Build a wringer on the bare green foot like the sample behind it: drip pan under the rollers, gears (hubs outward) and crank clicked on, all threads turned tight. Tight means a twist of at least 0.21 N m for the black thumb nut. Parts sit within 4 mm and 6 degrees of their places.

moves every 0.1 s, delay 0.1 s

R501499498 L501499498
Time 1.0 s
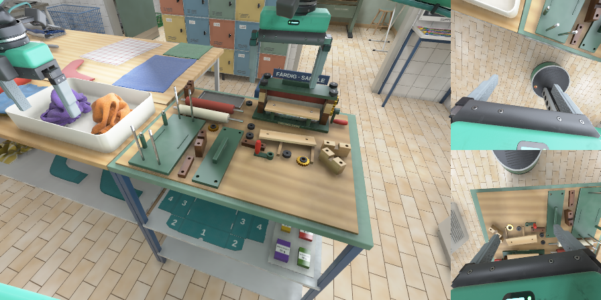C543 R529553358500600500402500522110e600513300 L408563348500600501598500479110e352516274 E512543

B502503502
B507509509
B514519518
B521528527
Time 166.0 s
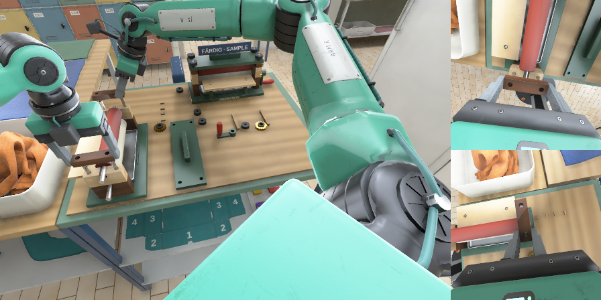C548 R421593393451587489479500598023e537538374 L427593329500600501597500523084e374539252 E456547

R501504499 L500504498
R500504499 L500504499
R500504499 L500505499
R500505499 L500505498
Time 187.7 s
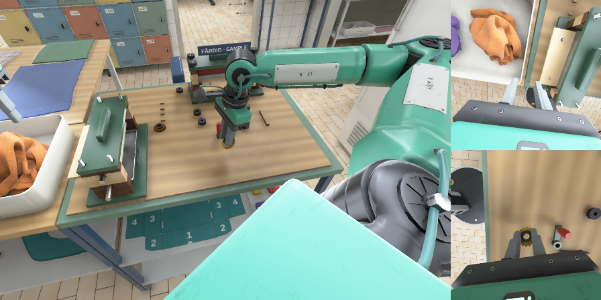C548 R498615363488599494451499587021e596553359 L379576341499600502597500522034e372536248 E456547

R457498456513473485500e403472533 L500499498
R457497457515474486500e396472523
R456496457517474488500e391475511
R454496456518474489500e386478498
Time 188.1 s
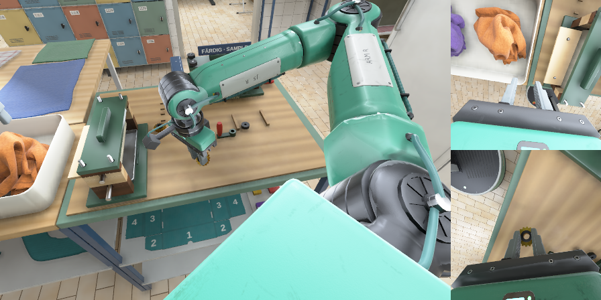C548 R480615345510599513422500563021e558541373 L377575340500600501597500523034e371535247 E456547

R454496458518474491500e391481485
R453496457519473493500e394483473
R452495457520473495500
R451496457521474497500
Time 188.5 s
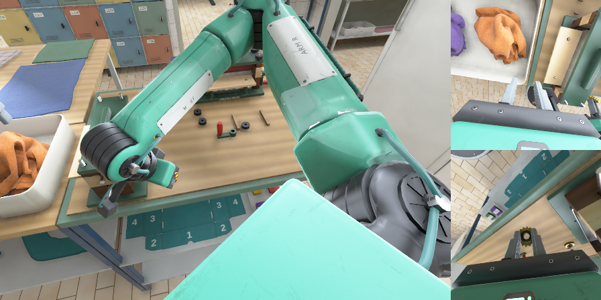C548 R461614329513589544404500529021e512533368 L378575340500600501597500523034e372535247 E456547

R450498457521474499500
R452502460520475501500e427481436
R460508477516479501500e450482448
R471512495511486502500e473494469
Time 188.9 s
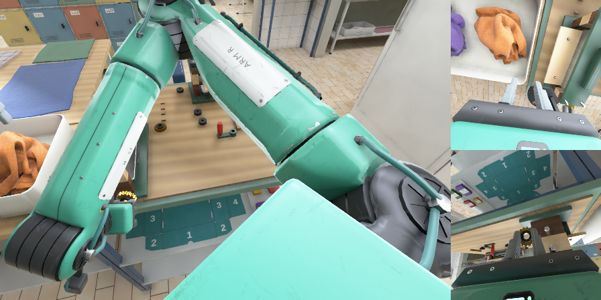C548 R440613312494572569400500492021e477528346 L378575340500600501597500523034e372535248 E456547

R486510504504493501500
hold
hold
hold
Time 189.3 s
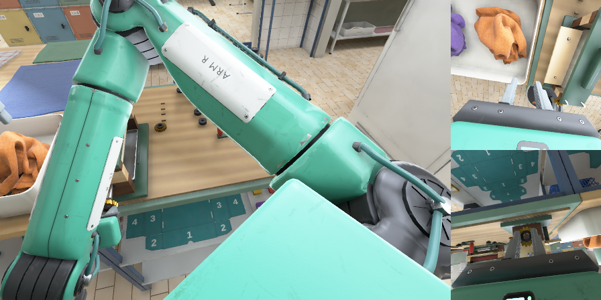C548 R432617311484565575402500479021e470526338 L378575340500600502597500523034e372535248 E456547

hold
R500499499501500500500
L502499500
R501499500
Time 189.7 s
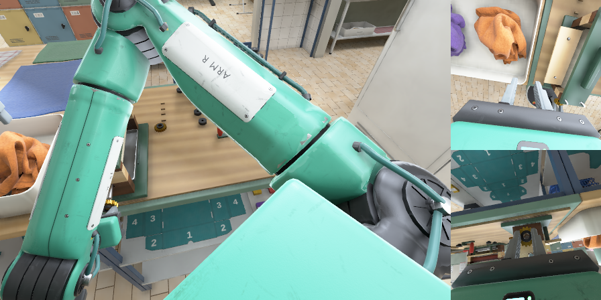C548 R432617311484564575402500479021e469526338 L378575340500600502597500523034e372535248 E456547

hold
hold
hold
R502499501510500503500
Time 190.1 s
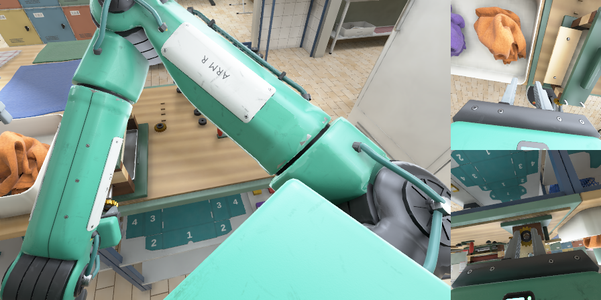C548 R432617311484564575402500479021e469526338 L378575340500600502597500523034e372535248 E456547

R503499502518501505500
R502499500515500504500
R501498499506500502500
hold
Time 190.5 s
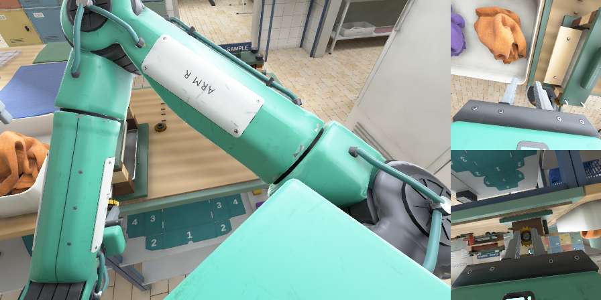C547 R433617312481549585402499479021e463527331 L378575340500600502597500523034e372535248 E456547

hold
hold
hold
R501500500
R502500500
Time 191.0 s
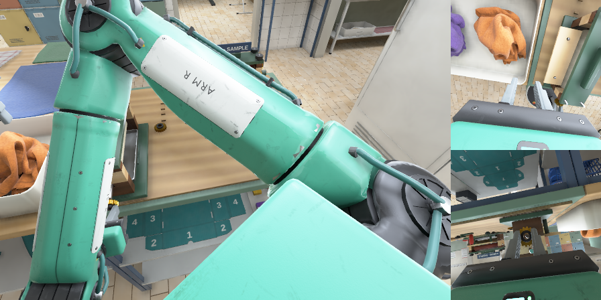C548 R432617312481549585402499479021e463527330 L378575340500600502597500523034e372535248 E456547

hold
R502499500
hold
hold
R500499500
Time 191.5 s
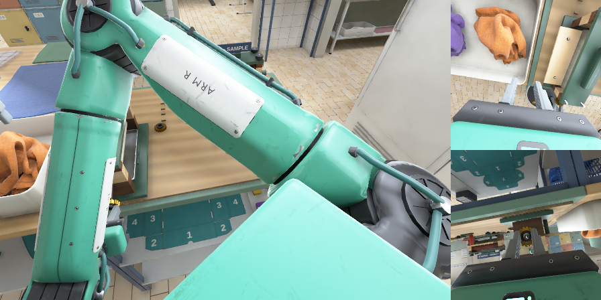C548 R433617312481549585402499479021e463527330 L378575340500600502597500523034e372535248 E456547

R499499502
R499498504500501499500
R499498504
R499499504
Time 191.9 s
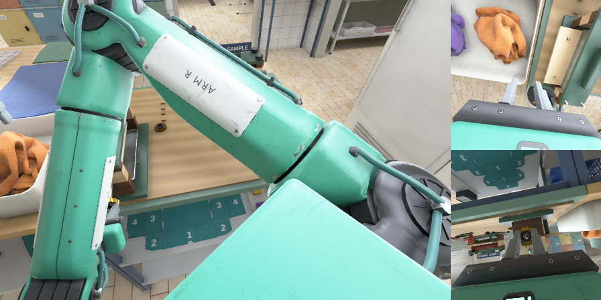C548 R432617314482550585402500480021e463527331 L378575340500600502597500523034e372535248 E456547

R500499504
R500499505
R500499505
R500499505
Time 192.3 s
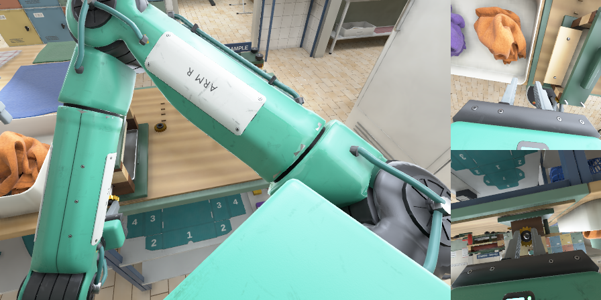C548 R432617315482550585402500480021e464527332 L378575340500600502597500523034e372535248 E456547

R500499505
R499499506
R501499499
hold
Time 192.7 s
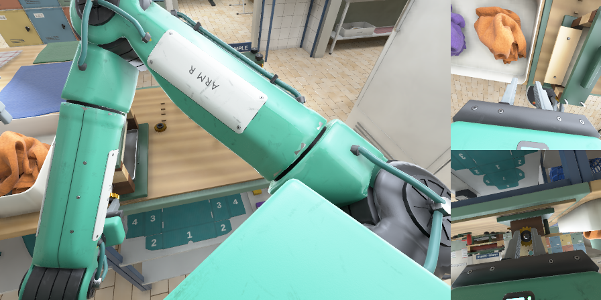C547 R431617317482550585402500480021e465526333 L378575340500600502597500523034e372535248 E456547

hold
hold
hold
hold
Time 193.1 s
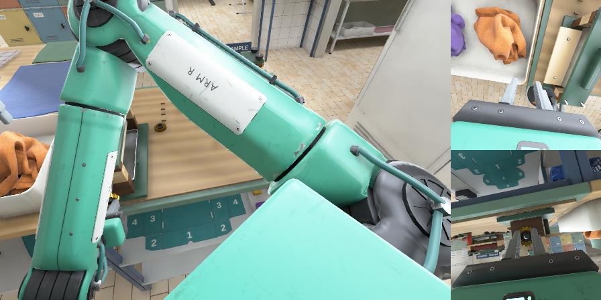C548 R431617316482550585402500480021e465527332 L378575340500600502597500523034e372535248 E456547

R500501501
R499502502
R499500501
R499497500
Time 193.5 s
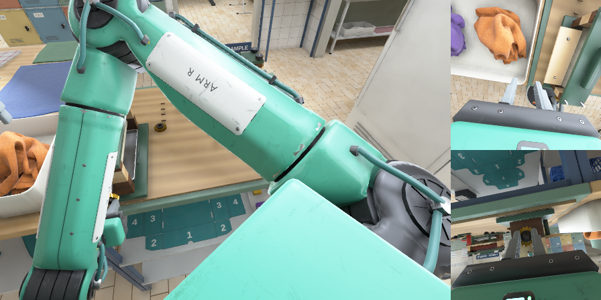C548 R431618317483549585402500480021e465527332 L378575340500600502597500523034e372535248 E456547

R500496500
R501496500
R503496500
R504497500
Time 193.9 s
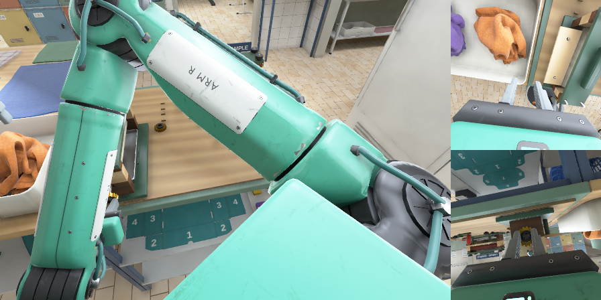C548 R431617317483550585402500480021e465526333 L378575340500600502597500523034e372535248 E456547

R505498500
R504500500
R503501500
R502502500
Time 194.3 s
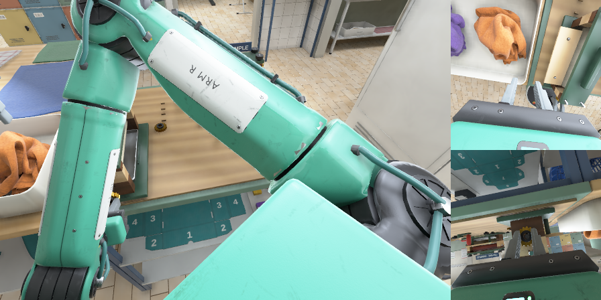C548 R432617317482550585402500479021e466526333 L378575340500600502597500523034e372535248 E456547

R500502499
R499501499
R500499499
R501497500
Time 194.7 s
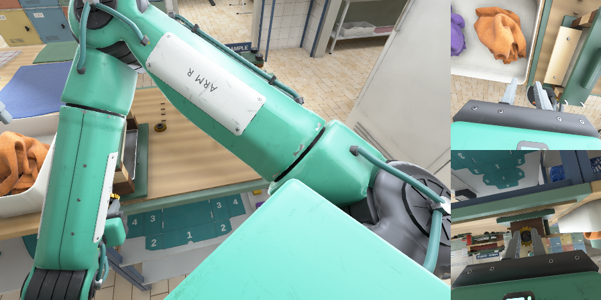C548 R431618317482549585402500480021e464527332 L378575340500600502597500523034e372535248 E456547

hold
hold
hold
R501498501
R500498503
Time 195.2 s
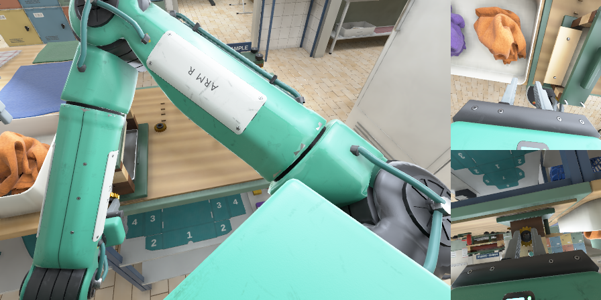C548 R431617317482550585402500480021e465527333 L378575340500600502597500523034e372535248 E456547

R500499505
R500499505
R500499505
R500499505
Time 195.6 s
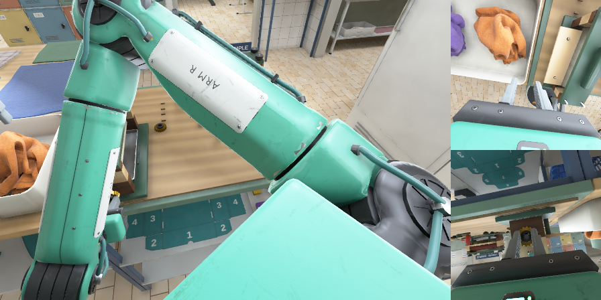C548 R431617319482550585402500480021e466526334 L378575340500600502597500523034e372535248 E456547

R500499506
R499499508
R499499508
R499500508
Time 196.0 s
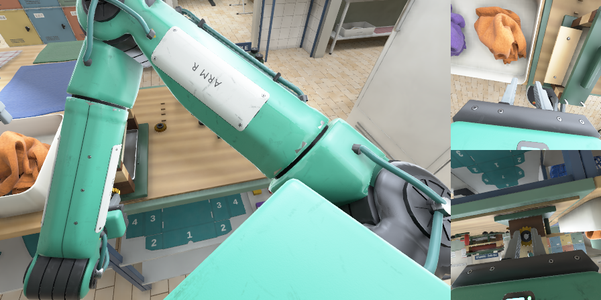C547 R430617321482550585402500480021e467526335 L378575340500600502597500523034e372535248 E456547

R500500506
R500500505
R500500505
R499500506
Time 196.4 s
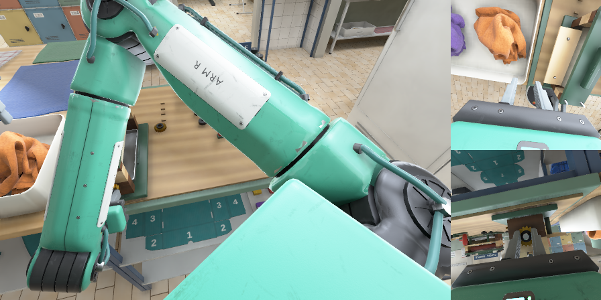C548 R430617323482549585402500480021e468525336 L378575340500600502597500523034e372535248 E456547

R499500506
R499500507
R499500509
R499500510
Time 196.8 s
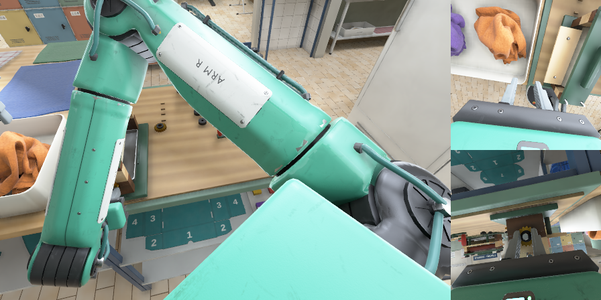C547 R429617325482550585402500480021e468525337 L378575341500600502597500523034e372535249 E456547

R499500512
R498500514
R498500516
R497500518
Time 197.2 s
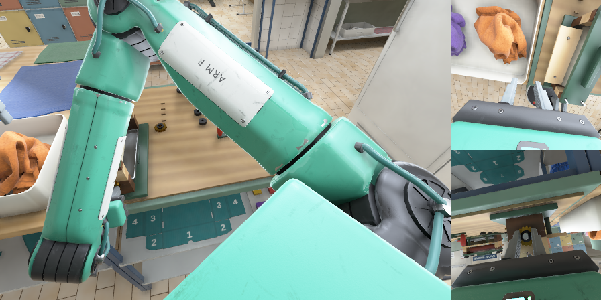C547 R429617326482551584402500479021e469525339 L377575341500600502597500523034e372536249 E456547

R497500519
R501500502501500500500
hold
hold
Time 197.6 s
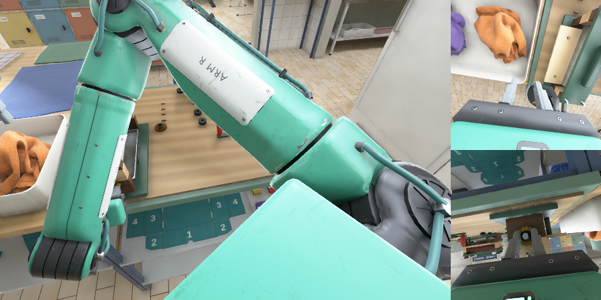C547 R429617326482551584402500479022e469525339 L377575341500600502597500523034e372536250 E456547

hold
R501500504
hold
R502500502502501501500
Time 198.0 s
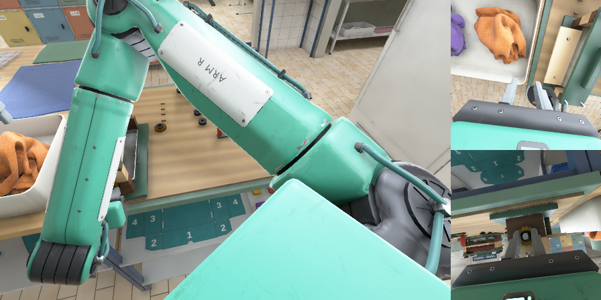C547 R429617325482551584402500479022e469525338 L378575341500600502597500523034e372536249 E456547

R503500498
R503500494
R504500491
R504500492
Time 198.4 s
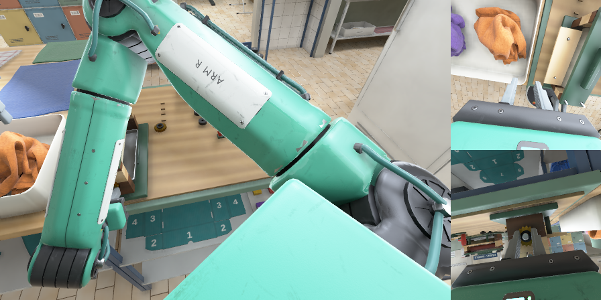C548 R430617324482549585402500480022e468525336 L378576340500600502597500523034e372535248 E456547

R503500495
hold
R502500496
hold
R502500497
R501500498
R500500499499500500513
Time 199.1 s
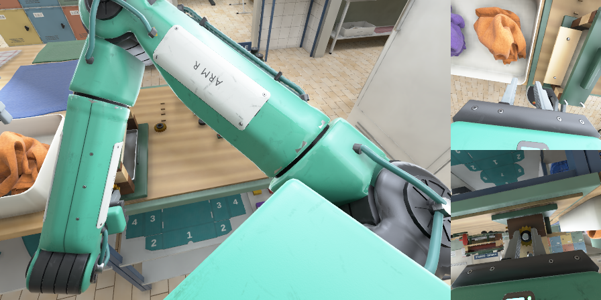C548 R430617322482549585402500480022e467525335 L378575340500600502597500523034e372535248 E456547

hold
R500500500
hold
R502495495
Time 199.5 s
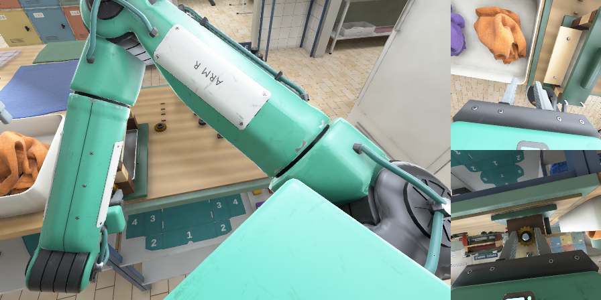C548 R430617323482550585402500480035e468525336 L378575340500600502597500523034e372535248 E456547

R506484484499501500500
R508469481497502499500
R509454495494505498500e524456500
R509446514490508498500e543448512
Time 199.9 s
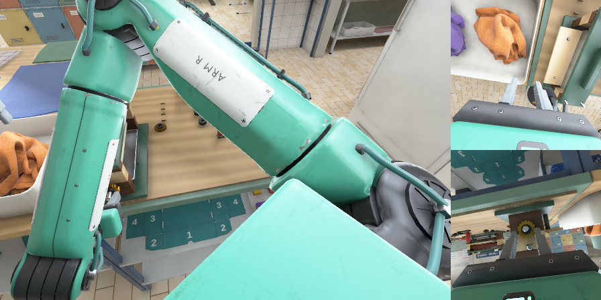C548 R431611318484551584402500481035e469522335 L378575340500600502597500523034e372535248 E456547

R510446528486512499500
R512456538481515499500
R513470547476518500500
R514483553472520502500
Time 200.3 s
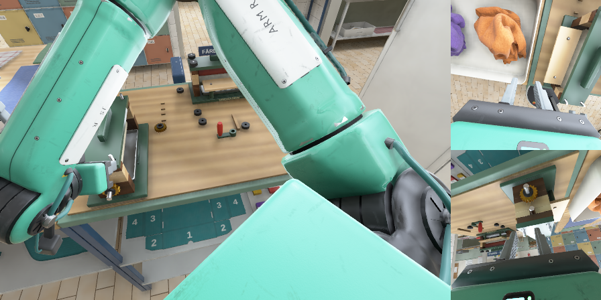C547 R435591327497567574400500496035e490505345 L378575340500600502597500523034e372535248 E456547

R515497556471522504500
R514508555471523506500
R512514554471523508500
R510519553473522511500e548538526
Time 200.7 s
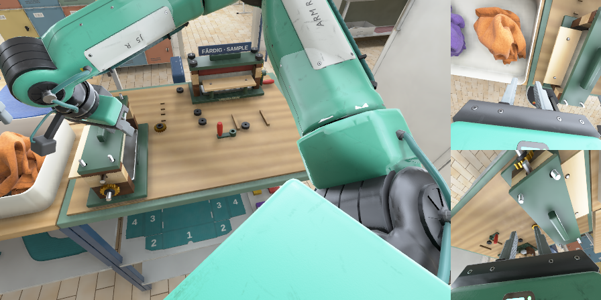C548 R440588350511592539404500527035e517514363 L378575340500600502597500523034e372535248 E456547

R509526551475520512500
R508531549477519513500
R506533547479519515500
R505532547480520516500
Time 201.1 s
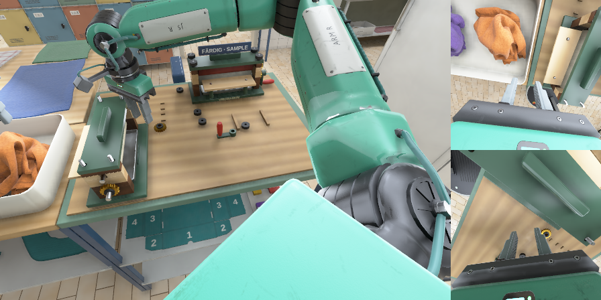C548 R444599372500600499417500555035e536531372 L378575340499600502597500523034e372535247 E456547

R505532549481520518500
R503529547483518518500
R503526542486516517500
R501518531490513513500
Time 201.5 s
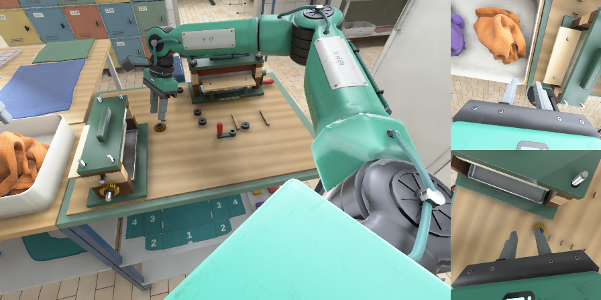C548 R446612392473593476435501576035e549547375 L378575340499600502597500523034e371535247 E456547

R500509515496507507500
R499501502e498500500
hold
hold
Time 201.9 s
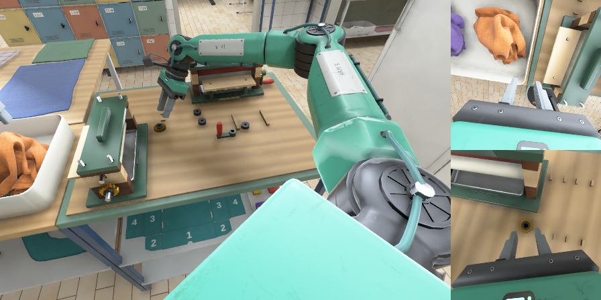C548 R447618400459587472445500583035e552554375 L378575340499600502597500523034e371535247 E456547

R500499499500500500500
hold
hold
hold
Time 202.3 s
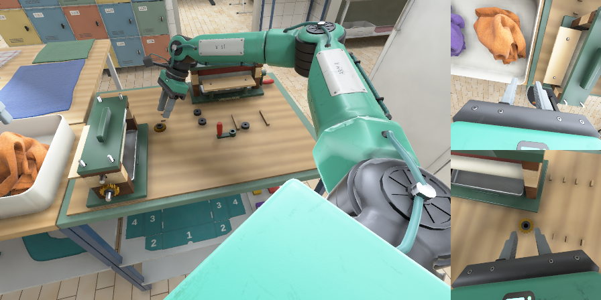C548 R447618401459587472445500583035e552553375 L378575340499600502597500523034e371535247 E456547

hold
R499497497
R499497496
hold
hold
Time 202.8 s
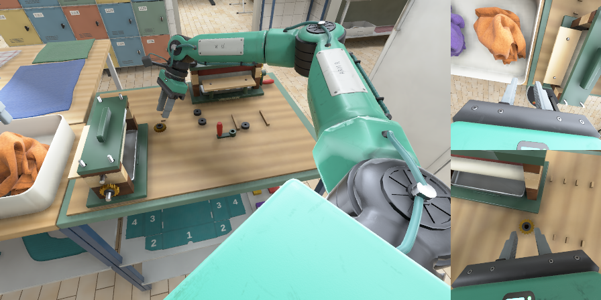C548 R447617400459587472444500583035e552553375 L378575340499600502597500523034e371535247 E456547

hold
R493511494
R487523490
R487525490
R491518493
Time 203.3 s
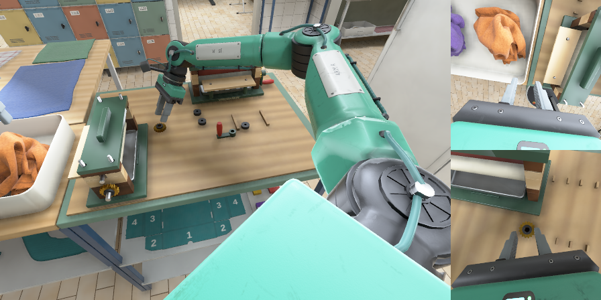C548 R444622398459587472444500583035e549555376 L378575340499600502597500523034e371535247 E456547

R495510494500500501500
R498505495
R499501497
R499500498
